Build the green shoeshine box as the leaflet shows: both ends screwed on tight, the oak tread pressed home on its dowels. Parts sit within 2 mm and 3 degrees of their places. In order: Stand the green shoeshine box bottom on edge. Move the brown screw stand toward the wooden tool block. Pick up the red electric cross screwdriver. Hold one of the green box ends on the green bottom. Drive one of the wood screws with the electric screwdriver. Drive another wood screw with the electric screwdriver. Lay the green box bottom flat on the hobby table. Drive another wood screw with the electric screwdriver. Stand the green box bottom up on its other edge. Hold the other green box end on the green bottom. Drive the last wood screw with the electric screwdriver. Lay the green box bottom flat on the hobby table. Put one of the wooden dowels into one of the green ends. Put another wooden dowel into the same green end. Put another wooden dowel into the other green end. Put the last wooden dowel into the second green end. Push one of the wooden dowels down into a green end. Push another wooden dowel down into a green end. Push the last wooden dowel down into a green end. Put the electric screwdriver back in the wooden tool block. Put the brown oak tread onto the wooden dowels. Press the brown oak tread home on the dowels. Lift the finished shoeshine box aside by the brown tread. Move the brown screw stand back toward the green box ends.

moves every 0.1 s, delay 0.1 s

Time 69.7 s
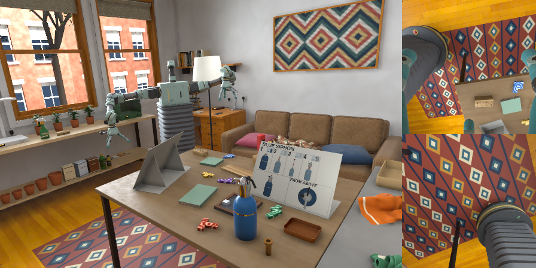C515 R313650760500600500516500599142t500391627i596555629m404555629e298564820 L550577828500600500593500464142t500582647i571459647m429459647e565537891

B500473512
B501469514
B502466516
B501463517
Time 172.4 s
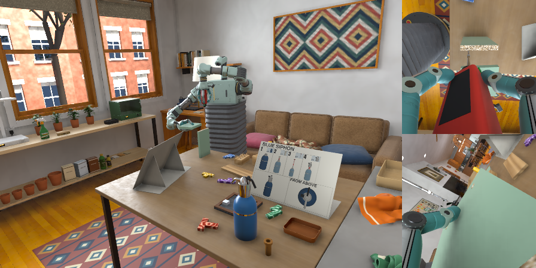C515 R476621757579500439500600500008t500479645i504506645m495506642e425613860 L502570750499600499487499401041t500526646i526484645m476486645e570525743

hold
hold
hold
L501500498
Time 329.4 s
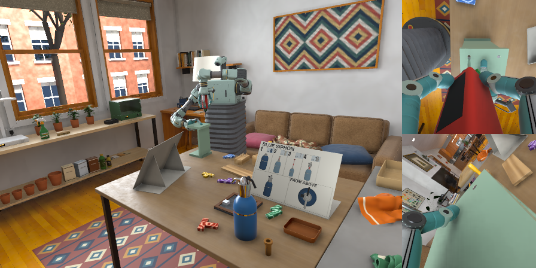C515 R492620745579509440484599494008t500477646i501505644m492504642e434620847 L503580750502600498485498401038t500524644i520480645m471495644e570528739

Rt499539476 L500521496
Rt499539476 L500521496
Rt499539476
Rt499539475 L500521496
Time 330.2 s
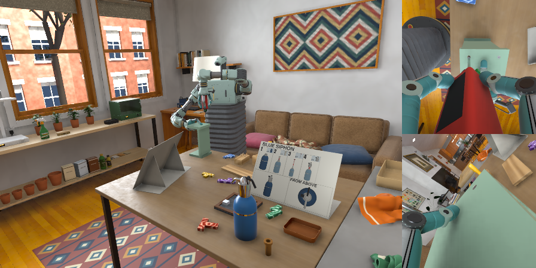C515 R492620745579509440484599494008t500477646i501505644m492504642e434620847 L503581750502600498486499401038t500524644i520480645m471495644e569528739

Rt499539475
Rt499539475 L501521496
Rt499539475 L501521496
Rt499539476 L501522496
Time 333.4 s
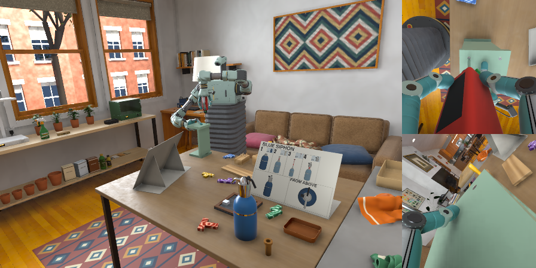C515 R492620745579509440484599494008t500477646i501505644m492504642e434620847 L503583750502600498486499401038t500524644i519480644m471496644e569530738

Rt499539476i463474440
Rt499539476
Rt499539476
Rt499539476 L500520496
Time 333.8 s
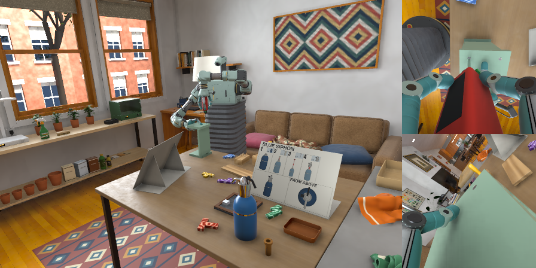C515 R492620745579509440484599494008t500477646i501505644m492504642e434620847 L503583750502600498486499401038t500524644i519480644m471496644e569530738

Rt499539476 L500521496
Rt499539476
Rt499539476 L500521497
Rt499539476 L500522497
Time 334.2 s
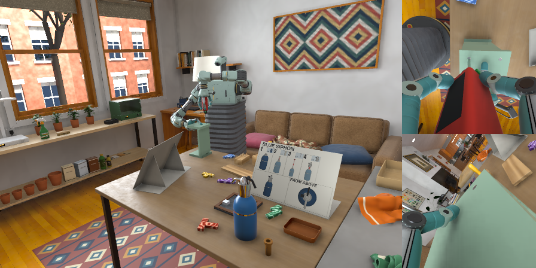C515 R492620745579509439484599494008t500477646i501505644m492504642e434621847 L503584750502600498487499401038t500524644i519479644m471496644e569530738

Rt499539476
Rt499539476
Rt499539476
Rt499539476
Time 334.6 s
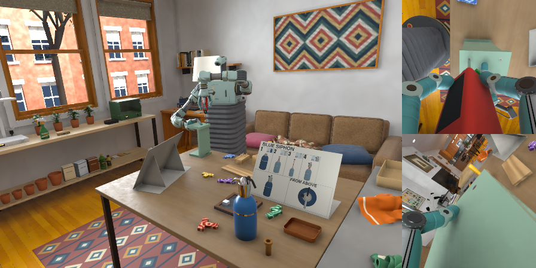C515 R492620745579509439485599494008t500477646i501505644m492504642e434621847 L503584750503600498487499401038t500524644i518479644m471497644e569530738

Rt499539476
Rt499539476
Rt499539476
Rt499539476i463474439
Rt499539476
Rt499539476
Rt499539476 L500519496
Rt499539476 L500516496
Rt499539476 L500511497
Rt499539476 L500506497
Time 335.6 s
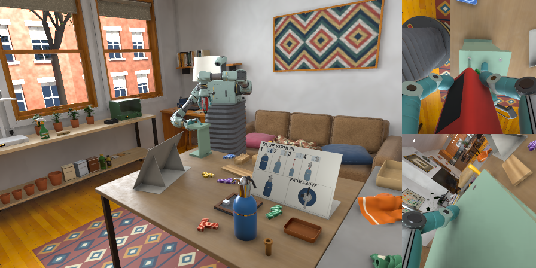C515 R492620745579509439484599494008t500477646i501505644m492504642e434621847 L503584750503600499487499401038t500524644i518479644m471497644e569530738

Rt499539476 L499499497
Rt499539476 L499492498
Rt499539476 L500481498
R498507499t499539476 L503469499
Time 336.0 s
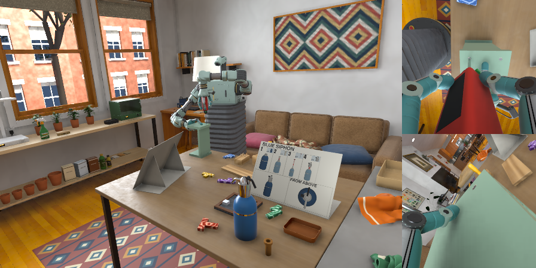C515 R492620745579510440484599494008t500477646i501505644m492504642e434620847 L503583749504600499485500401038t500524644i518479645m471497644e569529739

R498505500502500503500t499539476 L514469496
R499501499501501502500t499539476 L528475492
R505498496504501506500t499539476 L545486486
R514495491509501512500t499539476 L557494483
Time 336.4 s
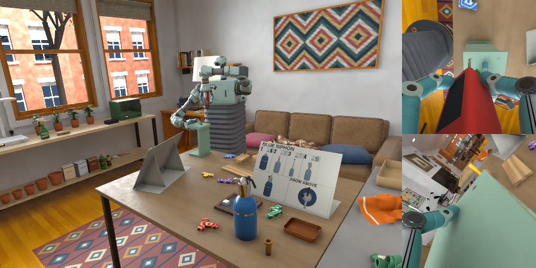C515 R492619745579510439484599495008t500478646i501505644m492504642e433620847 L511573748503600499484499401038t500524644i518479645m470497644e577522740

R524494486516500519500t499538476i463474438 L565499481
R530497482520500524500t499538476 L567501482
R533503480523500527500t499538476 L567501482500499500500
R533509479523500528500t499537477 L567501482
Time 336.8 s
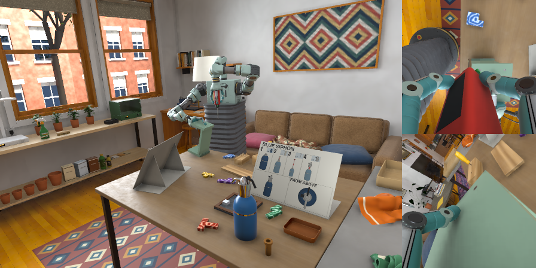C515 R502619740574539444461591512009t500479646i501506644m492505642e427605834 L533572743503600499484499401038t500524644i518479645m470497644e599523738

R531516480524501528500t499537477 L567501482
R529522481524501528500t499537477 L567501482500500500500
R527530484524501528500t499537477 L566501483
R525536486524501528500t499537477 L565501483500500500500
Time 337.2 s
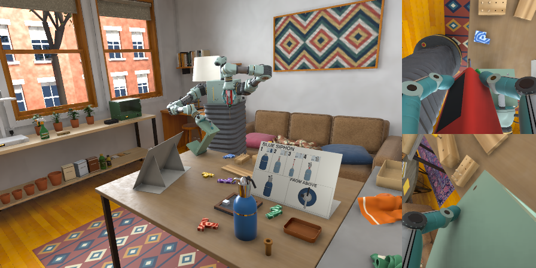C515 R512627735556572458436569533008t500479646i501506644m492505642e435590812 L555573737502600498485499401038t500524644i518479645m470497644e621525741

R522543489524501529500t499537477i463473437 L565501483
R519548492524501529500t499537477 L565500483
R514552496524500528500t499537477 L565501483500499499500
R510555500524500528500t499537477 L564500483
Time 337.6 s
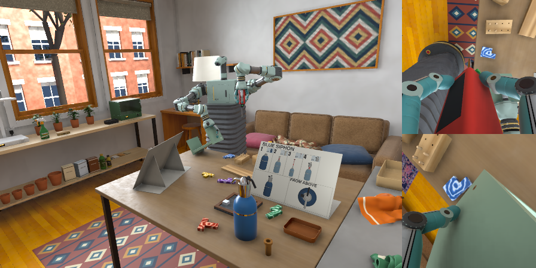C515 R519643733529593480419536547008t500478646i501506644m492505642e453581794 L578573732502600498485499401038t500524644i518479645m470497644e640529749

R506557503523500527500t499537477 L564501483
R503556505522500526500t499538477 L564500483
R501547504517500520500t499538477 L565501483500499500500
R500535503511500514500t499538477 L563500483
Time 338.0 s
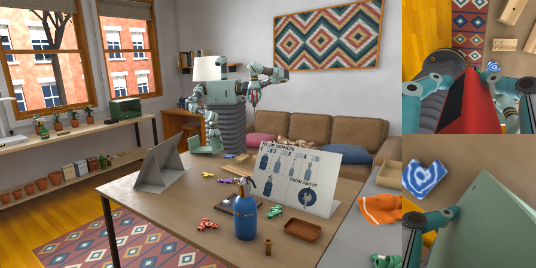C515 R520662735502600502414501551008t500478646i501506644m492505642e478583785 L600573727502600498486498401038t500524644i518479645m470497644e655535758

R500522501506500508500t499538476 L554501485
R499514500t499538476 L542500488
R499508499t499538476 L525500492
Rt499538477
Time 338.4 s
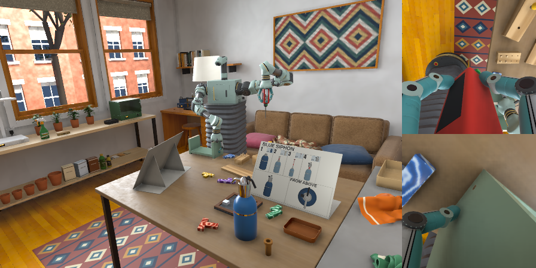C515 R520667735496600506414493551008t500478646i501506644m492505642e484585785 L616573724501600498487498401038t500524644i518479645m470497644e662540764

Rt499538477
Rt499538477
Rt499538476
Rt499538476i463473436
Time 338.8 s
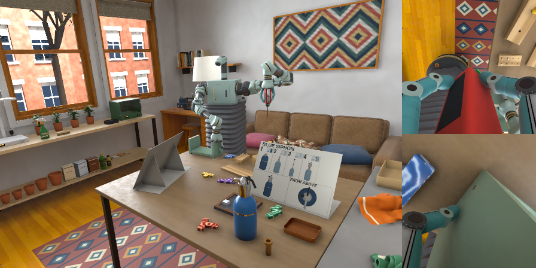C515 R520667735496600506414493551008t500478646i501506644m492505642e485586785 L618573724502600498487498401038t500524644i518479645m470497644e663540765

R498501498500500500500t499538476
Rt499538477
Rt499538477
R499502498t499538477
Rt499538477
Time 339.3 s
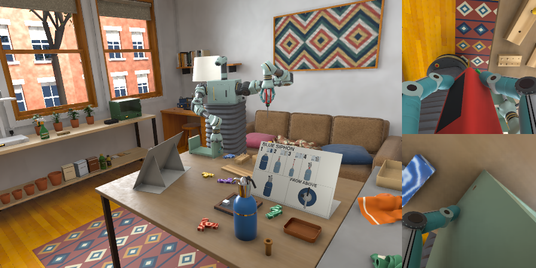C515 R520667735497600506414494551008t500478646i501506644m492505642e484585785 L618573723502600498487499401038t500524644i518479645m470497644e663540765

R499501499500500500500t499538477
hold
Ri464473436m535479458
Rt500541471i465474448m534479458
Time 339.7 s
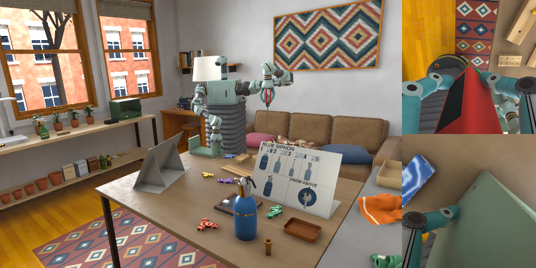C515 R520667735497600505414495551008t500478646i501505644m492505642e483585785 L618573723502600498487498401038t500524644i518479645m470497644e663540765

Rt500536477i469476458m530481466
Rt500516493i486488486m513490489
Rt500499500i504500500m496500500
Rt500498500i506500500m494500500
Rt500497500i507500500m493501500
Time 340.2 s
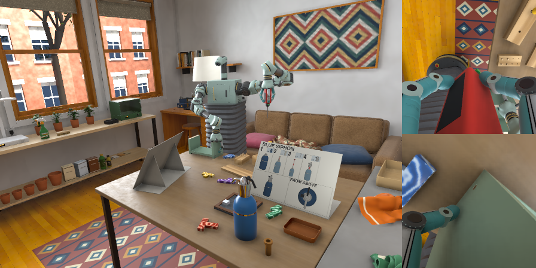C515 R520667735497600505414495551014t500476646i504508644m489506642e483585785 L618573724502600498487498401038t500524644i518479645m470497644e663540765

Rt500497500i506500500m494501500
Rt500492500i517506501m488506502
Rt500492500i522508502m489506503
R499502498t500496500i521508502m492505503
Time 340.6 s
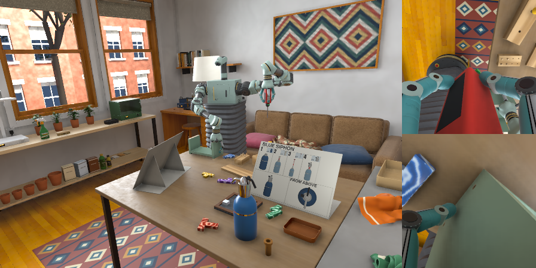C515 R520667735497600505414494551036t500468646i519512645m478510644e483585785 L618573723502600498487498401038t500524644i518479645m470497644e663540765

Rt500502500i509503501m496503502
Rt500505500i503501501
Ri500500501m499501501 Lt500464475i460531460
Ri499500501m500501501
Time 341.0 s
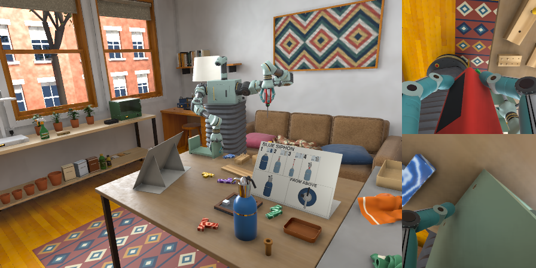C515 R520667735497600505414494551043t500471646i527515646m475513646e483585785 L618573724502600498487498401038t500524644i518479645m470497644e663540765

Ri499500501
Ri498500501
R500500500502500501500
R500496501503501502500t500496500i501502501m498502500
R501482502t500495500i503504500m497503500
R500466501i503502500
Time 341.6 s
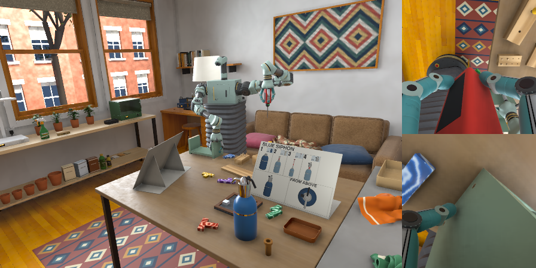C515 R520666736496600507414493551042t500471646i525515647m474514647e484585784 L618573723502600498487499401038t500524644i518479645m470497644e663540765

R499450500m498501500
R499443499
R500446499
R500456499
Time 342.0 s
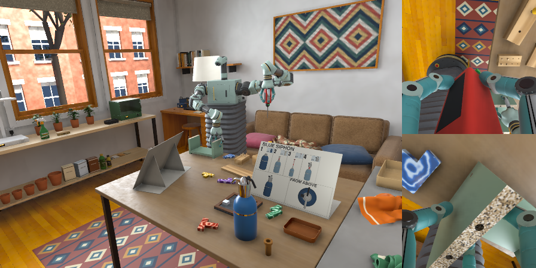C515 R520650736495600507415492552049t500467646i528517647m472516647e479571782 L618573724502600498487499401038t500524644i518479645m470497644e663540765

R500472499
hold
R499496498
hold
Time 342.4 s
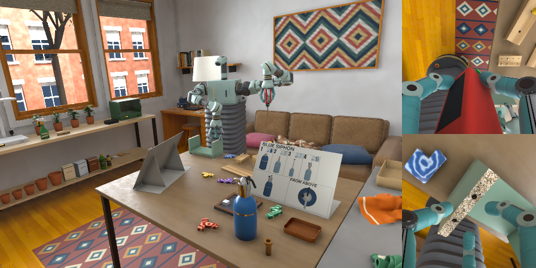C515 R520640736495600508415491552049t500467646i528517647m472516647e478566782 L618573723502600498487498401038t500524644i518479645m470497644e663540765

hold
hold
R495499501500492499500t500506500i493496499m506497500 L490500497
R490495503499484498500t500511500i489493499m511494500 L482500495
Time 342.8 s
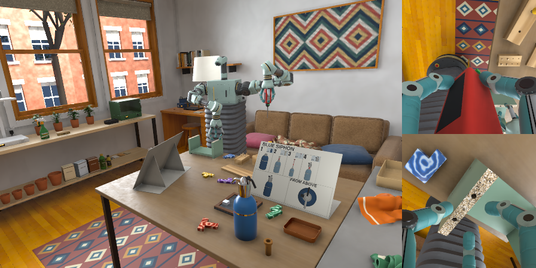C515 R520640736495600508415491552049t500467646i528517647m472516647e478566782 L618573723502600498487499401038t500524644i518479645m470497644e663540765

R482490507499473497500t500511500i489493500 L470500493
R476486509499464496500t500503500i499499499m502499499 L461500491
R473483511499458495500t500511496i485491493m515491493 L455500490501500501500
R472482512498456495500t500503500i497498500m503498500 L453500490
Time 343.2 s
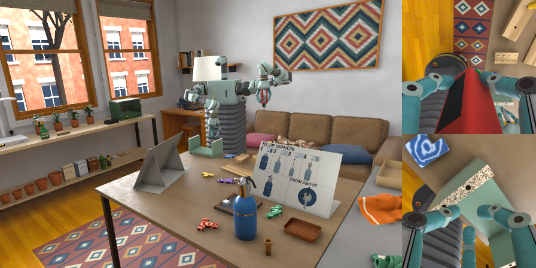C515 R514635739496600505402495517024t500479646i517510645m483510645e468561785 L607573721502600499487499401038t500524644i518479645m470497644e656536759

R473482512498456496500t500510496i488493494m512493494e463479516 L454500490
R474482512498457497500t500523487i474485480m526485480 L455500490501500501500
R478485509498462498500t500502499i497498499m503498499 L461499491
R482488507498470498500t500508496i487493493m513493493 L469500493
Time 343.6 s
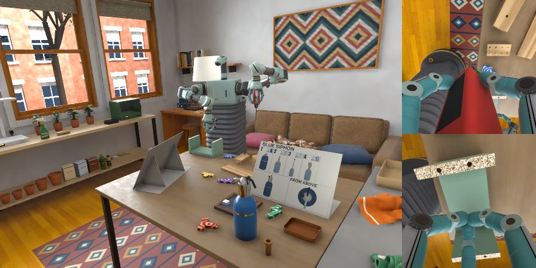C515 R505629743499600501405499469000t500491641i506502640m494502640e457555789 L593573717501600500487500401038t500524644i518479645m470497644e646532752

R488494504499481499500t500491506i511507507m490507507 L481500496
R494497502500491499500t500492505 L490500498
R497500500
L498500499i459530459m551517459
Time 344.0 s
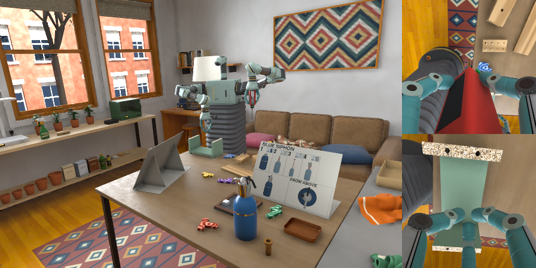C515 R503627744500600500412500453017t500483647i515508646m486508646e454553791 L588573716501600500487500401038t500524644i518479645m470497644e643532750

hold
Ri500501500
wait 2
R498501499 L497499500
R498501499
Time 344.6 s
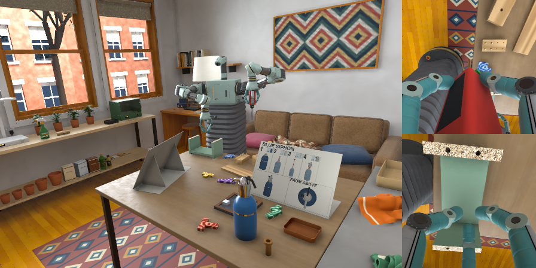C515 R502627744500600500411500454020t500482647i516509647m484509647e454553791 L588573716501600500487500401038t500524644i518479644m470497644e643532750

hold
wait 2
B502506505
B505517512
B508530521
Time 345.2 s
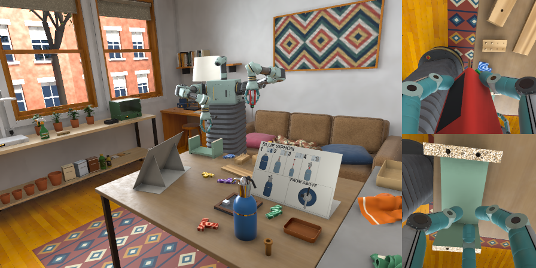C515 R505627742501600499412500452020t500482647i516509647m484509647e457553788 L590572716501600499488500401038t500524644i518479644m470497644e647531749

B511540528
B513548534
B515554538
B515556539
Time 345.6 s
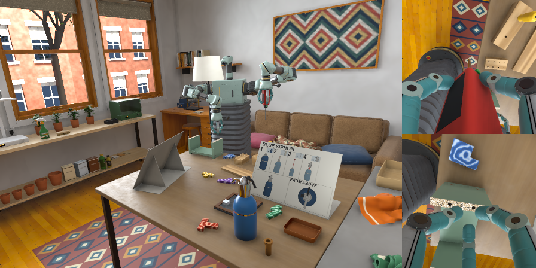C515 R532627724500600500417500444020t500482647i516509647m484509647e479553766 L620574706501600500498500400038t500524644i518479644m470497644e671532746

B514553538
B513548534
B511541529
B509531522
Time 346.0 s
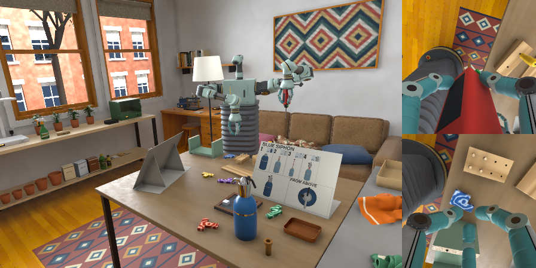C515 R561627709500600500423500436020t500482647i516509647m484509647e503553746 L651573700500600500508500400038t500524644i518479644m470497644e697531744

B505519514
hold
hold
hold
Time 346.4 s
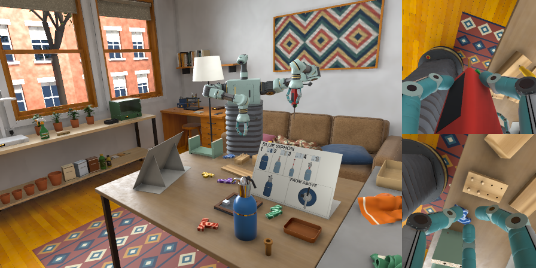C515 R568627706500600500425500434020t500482647i516509647m484509647e509553741 L658573699500600500510500401038t500524644i518479644m470497644e703531744

hold
hold
hold
hold
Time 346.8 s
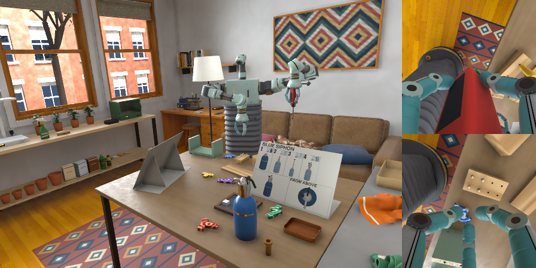C515 R568627706500600500425500434020t500482647i516509647m484509647e510553741 L658573699501600500510500400038t500524644i518479644m470497644e703532744

hold
hold
hold
hold
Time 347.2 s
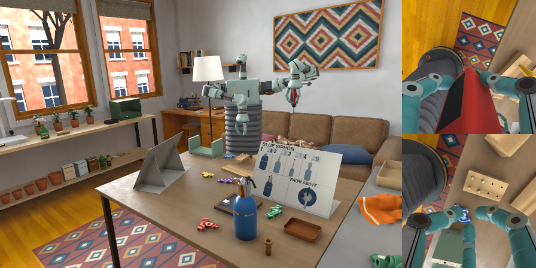C515 R568627706500600500425500434020t500482647i516509647m484509647e510553741 L657573699501600500510500400038t500524644i518479644m470497644e703531744

hold
hold
R499509499
R498519499
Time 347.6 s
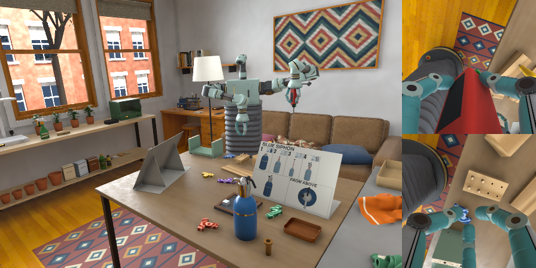C515 R568627706500600500425500434020t500482647i516509647m484509647e510553741 L658573699501600500510500400038t500524644i518479644m470497644e703531744

R498533500
R499542499
R500549500
R500550500
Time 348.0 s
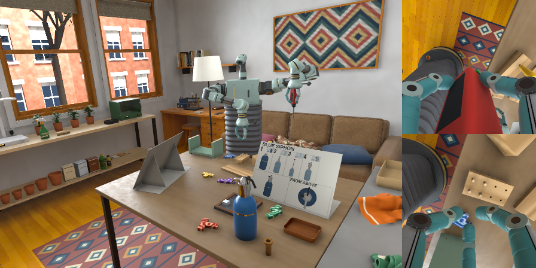C515 R568639707500600500425500434020t500482647i516509647m484509647e511561741 L657573699501600500510500400038t500524644i518479644m470497644e703531744

R499544500
R499535499
R499521499
R499511499
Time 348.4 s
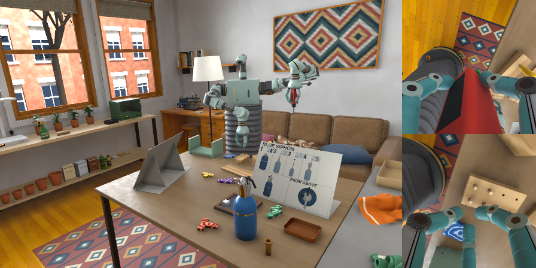C515 R568651707500600500425500434020t500482647i516509647m484509647e512569741 L657573699501600500510500400038t500524644i518479644m470497644e703531744

hold
L498500499
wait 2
R498507498
R497513498
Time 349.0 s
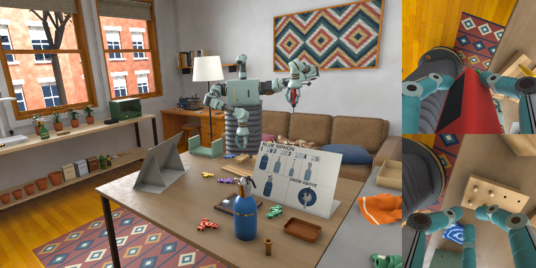C515 R568652707500600500425500434020t500482647i516509647m484509647e512570741 L657573699501600500510500400038t500524644i518479644m470497644e703531744

R496522497
R497527497
R497527497
R498524498
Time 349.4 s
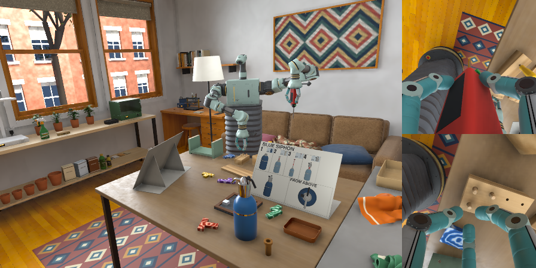C515 R567658706500600500425500434020t500482647i516509647m484509647e513575741 L657573699501600500510500400038t500524644i518479644m470497644e703531744

R498518497
R499513498
R499508498
hold
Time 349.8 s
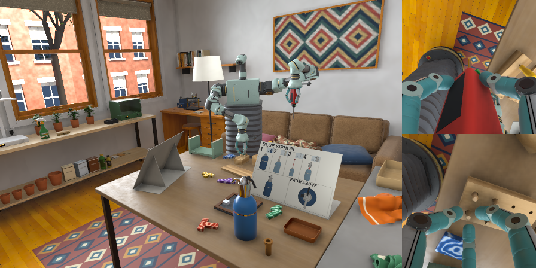C515 R567663706500600500425500434020t500482647i516509647m484509647e514578742 L657573699501600500510500400038t500524644i518479644m470497644e703531744

R499503499
Rt500505500i496498500m504498500
Rt500506500i496497500m505497500
Rt500506500i496497500
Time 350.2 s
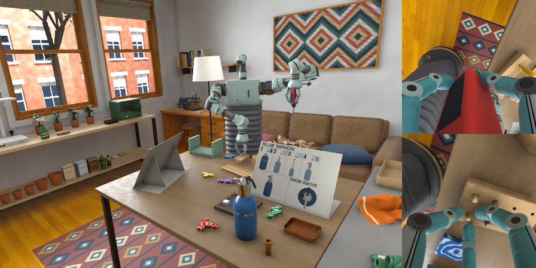C515 R567664706500600500425500434016t500484647i514508647m486508647e514578742 L657573699501600500510500400038t500524644i518479644m470497644e703531744

Rt500506500i495497500m505497500
Rt500506500i495497500m505497500
Rt500501500i495497500m505497500
Rt500500499i499500499
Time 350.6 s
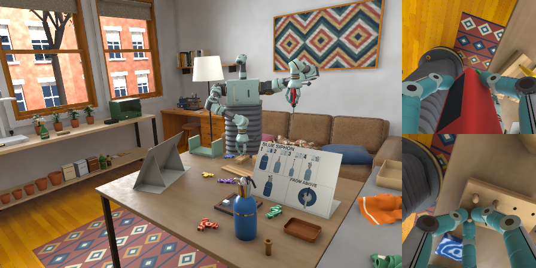C515 R567664706500600500425500434006t500490648i510506647m490505647e514578742 L657573699501600500510500400038t500524644i518479644m470497644e703531744

Rt500506497i494497497m505497497
Rt500510495i491495494m508496494
Rt500509496i491495495m507497495
Rt500506497i493496496m506497496
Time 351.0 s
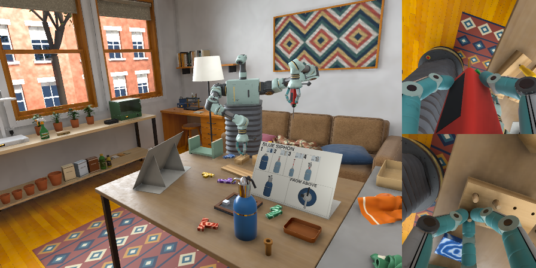C515 R567664706500600500425500434003t500491647i510505647m492504647e514578742 L657573699501600500510500400038t500524644i518479644m470497644e703531744

hold
hold
Ri493495496
hold
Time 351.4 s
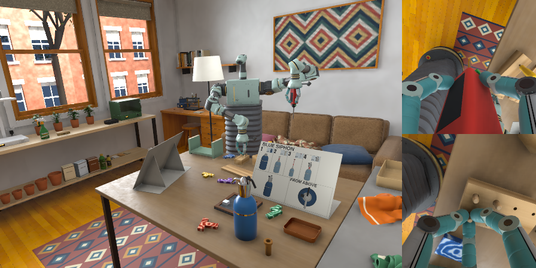C515 R567664706500600500425500434003t500491647i509506647m492505647e514578742 L657573699501600500510500400038t500524644i518479644m470497644e703531744

hold
hold
Rt500506497m507496496
Ri492495495
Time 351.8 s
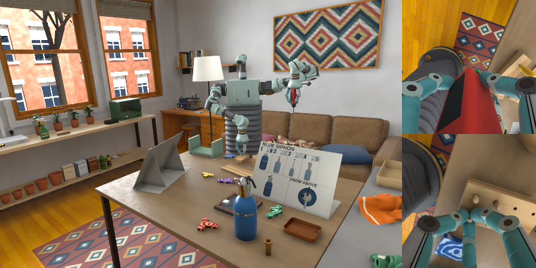C515 R567664706500600500425500434003t500491647i509505647m492505647e514578742 L657573699501600500510500400038t500524644i518479644m470497644e703531744

R499500498
R499497498t500507497i492494495
R499492498
R499488499
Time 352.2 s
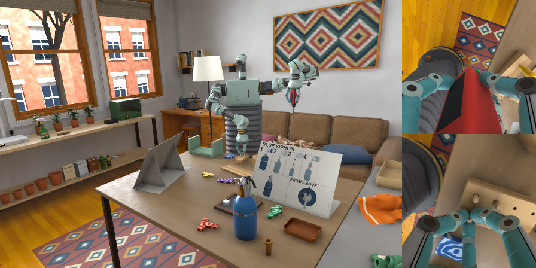C515 R567663706500600500425500434003t500491647i509505647m492505647e514577742 L657573699501600500510500400038t500524644i518479644m470497644e703531744

R498481499
R498473500i491494495m508495496
R491466506
R480462515m508495495
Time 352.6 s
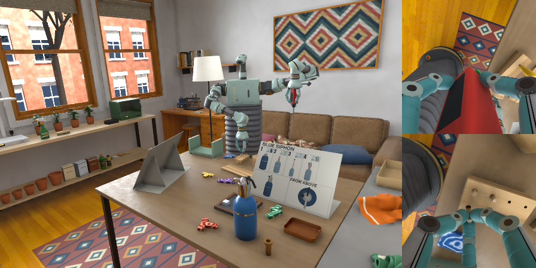C515 R566656706500600500425500434003t500491647i509505647m492505647e511571741 L657573699501600500510500400038t500524644i518479644m470497644e703531744

R467462525
R459463533501500500500e447469519
R454464537e444469525 Le507501507
R453464539
